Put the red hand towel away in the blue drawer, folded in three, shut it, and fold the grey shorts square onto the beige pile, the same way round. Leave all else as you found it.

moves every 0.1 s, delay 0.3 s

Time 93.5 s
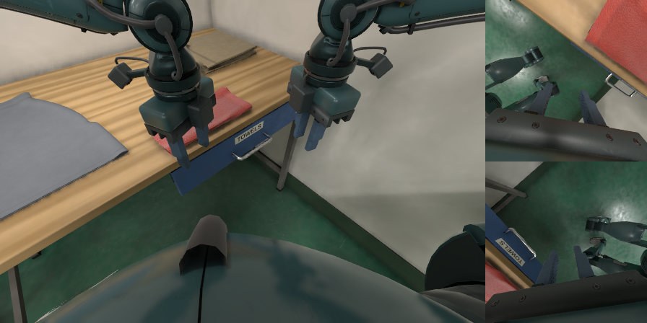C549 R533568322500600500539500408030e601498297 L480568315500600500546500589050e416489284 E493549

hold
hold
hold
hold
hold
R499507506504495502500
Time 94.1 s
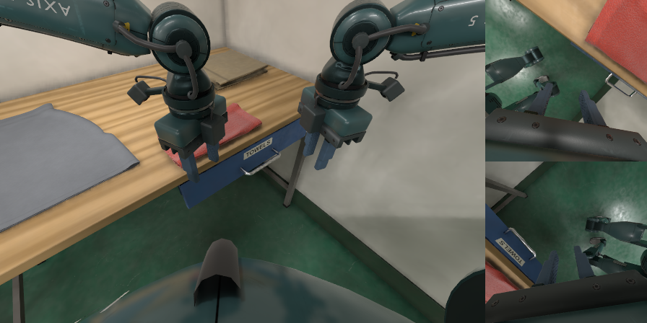C546 R536569320500600500535500406030e604500292 L484569315500600500549500587050e418490287 E495546

R499514512509489503500
R499517515510487504500
R498516515510487505500
R498516515510487505500
R498516515511487504500
R498517515511487504500
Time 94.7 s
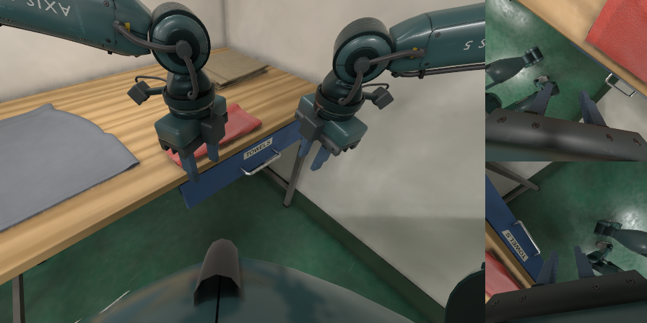C546 R536576326493599512550514415030e607504292 L484569315500600500549500587050e418490287 E495546

R498517514510487504500
R499516514510487504500
R498516514510487504503
R498516515510487504500
R497518516510488505500e510525499
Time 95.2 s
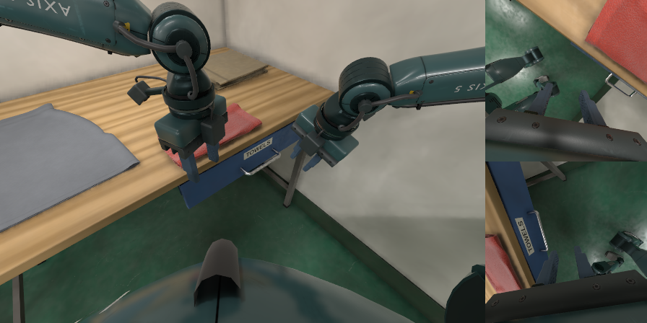C546 R535585334480594528567534434030e612512292 L484569315500600500549500587050e418490287 E495546

R491522520508497508500e506530505
R485527524506506510500
R481529526505509511500
R480530527505510512500
R480529527505510513500
